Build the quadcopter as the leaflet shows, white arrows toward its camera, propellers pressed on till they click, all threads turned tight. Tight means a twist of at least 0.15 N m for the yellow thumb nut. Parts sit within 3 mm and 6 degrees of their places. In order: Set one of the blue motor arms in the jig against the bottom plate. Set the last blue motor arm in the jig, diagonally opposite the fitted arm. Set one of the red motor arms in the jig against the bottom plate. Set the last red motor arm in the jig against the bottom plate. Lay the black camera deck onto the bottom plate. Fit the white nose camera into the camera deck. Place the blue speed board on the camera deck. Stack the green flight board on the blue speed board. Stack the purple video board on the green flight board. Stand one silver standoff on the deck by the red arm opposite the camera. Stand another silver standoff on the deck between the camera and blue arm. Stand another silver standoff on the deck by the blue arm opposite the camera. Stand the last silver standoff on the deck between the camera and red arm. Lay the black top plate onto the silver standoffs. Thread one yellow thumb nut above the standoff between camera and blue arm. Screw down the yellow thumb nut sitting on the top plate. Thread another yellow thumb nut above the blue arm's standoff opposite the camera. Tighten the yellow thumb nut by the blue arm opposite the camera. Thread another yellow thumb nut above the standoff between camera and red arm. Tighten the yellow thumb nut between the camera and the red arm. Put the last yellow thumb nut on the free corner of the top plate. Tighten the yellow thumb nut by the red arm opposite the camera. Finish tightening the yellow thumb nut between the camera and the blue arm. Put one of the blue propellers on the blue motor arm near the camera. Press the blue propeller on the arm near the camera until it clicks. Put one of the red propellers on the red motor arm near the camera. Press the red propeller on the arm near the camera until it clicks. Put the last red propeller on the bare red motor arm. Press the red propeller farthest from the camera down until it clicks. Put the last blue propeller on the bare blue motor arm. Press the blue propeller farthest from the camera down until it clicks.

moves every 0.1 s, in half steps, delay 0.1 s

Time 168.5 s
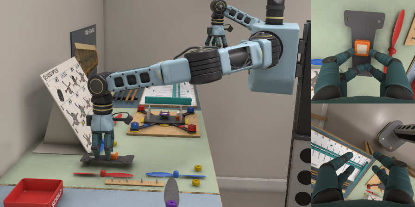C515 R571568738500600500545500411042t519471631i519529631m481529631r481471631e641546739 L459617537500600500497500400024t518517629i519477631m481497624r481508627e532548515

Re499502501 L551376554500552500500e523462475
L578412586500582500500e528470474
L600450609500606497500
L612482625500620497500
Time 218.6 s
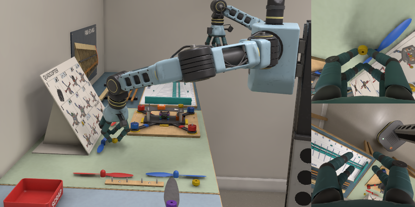C515 R571568738500600500545500411042t519471631i519529631m481529631r481471631e641546739 L462621586484593533410500457015t519515630i519484631m481495627r481506627e527546521

L560442625500452500500
L567452641500446500500
L569456646501442499500
L571460648501442499500e452470606
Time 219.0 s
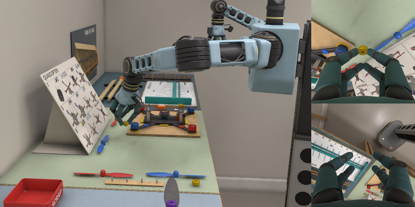C515 R571568738500600500545500411042t519471631i519529631m481529631r481471631e641546739 L471611607476593526425499434015t519515630i519484631m481495627r481506627e521541530

L569462646503442500500e455468622
L567466638503446500500
L560472625503450500500
L547486593503462500500
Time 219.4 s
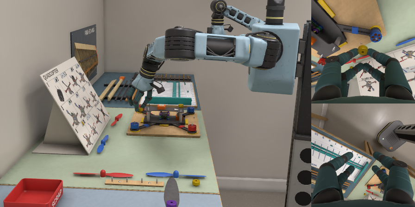C515 R571569738500600500545500411042t519471631i519529631m481529631r481471631e641546739 L482606631469593518450500414015t519515630i519484631m481495627r481506627e515537550

L532500560501474499500
L518508527
hold
L503502500501498501500
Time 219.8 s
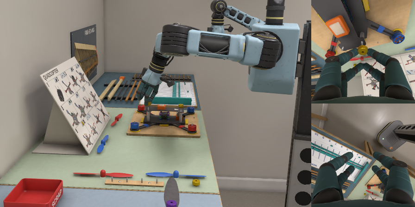C515 R571569738500600500545500411042t519471631i519529631m481529631r481471631e641546739 L487605641467593513463500407015t519515630i519484631m481495627r481506627e514537559

hold
hold
hold
L500500497
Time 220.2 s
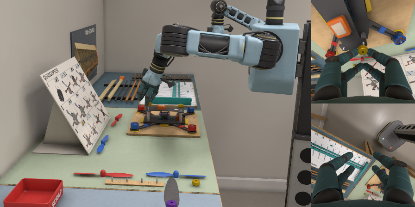C515 R571569738500600500545500411042t519471631i519529631m481529631r481471631e641546739 L487605641466593513463500407015t519515630i519484631m481495627r481506627e514537559

L499502496
L499504496
L499506496
L500510497
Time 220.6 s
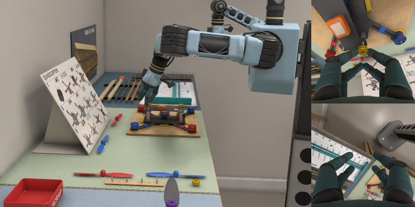C515 R571569738500600500545500411042t519471631i519529631m481529631r481471631e641546739 L487606641466593513463500407015t519515630i519484631m481495627r481506627e514538559

L501514499
L501516499
L501516499
L502512496
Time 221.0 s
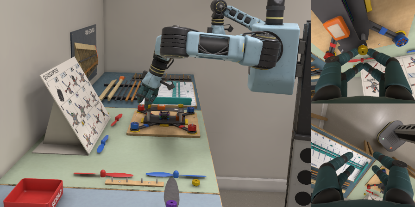C515 R571569738500600500545500411042t519471631i519529631m481529631r481471631e641546739 L487609641466593513463500407015t519515630i519484631m481495627r481506627e514539560

L502506496500500500500
hold
hold
L503498500500516500500
L504498502500536500500
